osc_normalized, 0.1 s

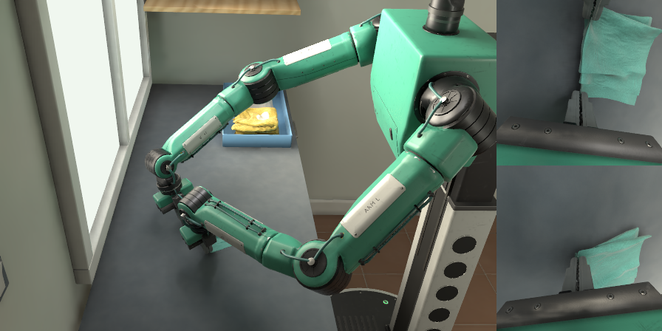R 654 -47 808, -30 5 -95, -84 -49 24, 2. L 588 64 806, -11 -29 -95, -85 -47 24, 2. Base. Camera 542 1113 1782, -5 -83 -55, -100 3 3

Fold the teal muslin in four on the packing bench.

[0.004, 0.001, -0.001, 0.008, 0.004, 0.007, 1.00, 0.004, 0.000, 0.002, 0.005, 0.003, 0.000, 1.00, 0.000, 0.000, 0.000]
